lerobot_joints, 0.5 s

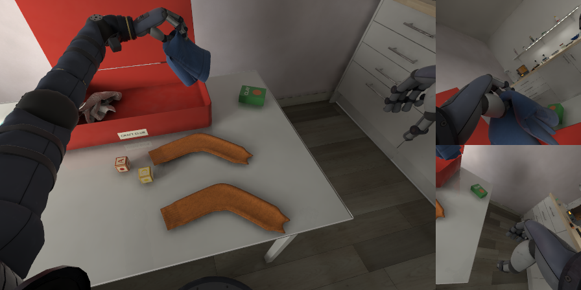R joints 105 69 -81 123 -100 82 -131, 483 -264 263, 0 0 -100, 100 10 0, 60, tips 15 9 125, 21 84 125, 4 84 125, -13 84 122, -28 87 109. L joints 75 33 -43 32 133 -68 -79, 753 263 252, 40 -65 -65, -34 55 -76, 0, tips 16 -47 121, 31 -58 125, 3 -61 126, -13 -52 121, -27 -54 109. Torso joints 566. Base. Head 12 50. Camera 126 16 533, 63 13 -77, 21 -98 0
{"right_j1.pos": 105.4, "right_j2.pos": 69.0, "right_j3.pos": -81.4, "right_j4.pos": 122.6, "right_j5.pos": -100.4, "right_j6.pos": 81.7, "right_j7.pos": -131.1, "right_grip.pos": 63, "right_thumb_x.pos": 14.7, "right_thumb_y.pos": 9.1, "right_thumb_z.pos": 124.6, "right_index_x.pos": 20.9, "right_index_y.pos": 84.3, "right_index_z.pos": 125.3, "right_middle_x.pos": 4.0, "right_middle_y.pos": 84.4, "right_middle_z.pos": 125.4, "right_ring_x.pos": -12.6, "right_ring_y.pos": 84.4, "right_ring_z.pos": 121.5, "right_little_x.pos": -27.7, "right_little_y.pos": 86.6, "right_little_z.pos": 109.3, "left_j1.pos": 75.2, "left_j2.pos": 32.7, "left_j3.pos": -42.8, "left_j4.pos": 32.1, "left_j5.pos": 132.8, "left_j6.pos": -68.0, "left_j7.pos": -79.4, "left_grip.pos": 0, "left_thumb_x.pos": 16.5, "left_thumb_y.pos": -46.8, "left_thumb_z.pos": 121.0, "left_index_x.pos": 31.3, "left_index_y.pos": -57.6, "left_index_z.pos": 125.2, "left_middle_x.pos": 3.0, "left_middle_y.pos": -60.6, "left_middle_z.pos": 126.2, "left_ring_x.pos": -12.7, "left_ring_y.pos": -52.0, "left_ring_z.pos": 121.3, "left_little_x.pos": -27.4, "left_little_y.pos": -54.4, "left_little_z.pos": 109.1, "t1.pos": 566.3, "forward.pos": 0.0, "left.pos": 0.0, "turn_left.pos": 0.0, "pan.pos": 12.0, "tilt.pos": 50.0}

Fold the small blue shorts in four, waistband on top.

{"right_j1.pos": 105.4, "right_j2.pos": 69.1, "right_j3.pos": -81.4, "right_j4.pos": 122.6, "right_j5.pos": -100.4, "right_j6.pos": 81.6, "right_j7.pos": -131.1, "right_grip.pos": 63, "right_thumb_x.pos": 14.8, "right_thumb_y.pos": 9.1, "right_thumb_z.pos": 124.6, "right_index_x.pos": 20.8, "right_index_y.pos": 83.9, "right_index_z.pos": 125.3, "right_middle_x.pos": 4.1, "right_middle_y.pos": 84.7, "right_middle_z.pos": 125.4, "right_ring_x.pos": -12.6, "right_ring_y.pos": 84.6, "right_ring_z.pos": 121.6, "right_little_x.pos": -27.5, "right_little_y.pos": 85.7, "right_little_z.pos": 109.3, "left_j1.pos": 75.6, "left_j2.pos": 32.0, "left_j3.pos": -42.5, "left_j4.pos": 30.1, "left_j5.pos": 133.1, "left_j6.pos": -69.7, "left_j7.pos": -80.8, "left_grip.pos": 0, "left_thumb_x.pos": 21.0, "left_thumb_y.pos": -77.8, "left_thumb_z.pos": 101.4, "left_index_x.pos": 20.0, "left_index_y.pos": -37.7, "left_index_z.pos": 115.6, "left_middle_x.pos": 4.2, "left_middle_y.pos": -46.4, "left_middle_z.pos": 119.6, "left_ring_x.pos": -12.6, "left_ring_y.pos": -51.7, "left_ring_z.pos": 121.1, "left_little_x.pos": -27.3, "left_little_y.pos": -54.3, "left_little_z.pos": 109.1, "t1.pos": 566.4, "forward.pos": 0.0, "left.pos": 0.0, "turn_left.pos": 0.0, "pan.pos": 12.0, "tilt.pos": 50.0}
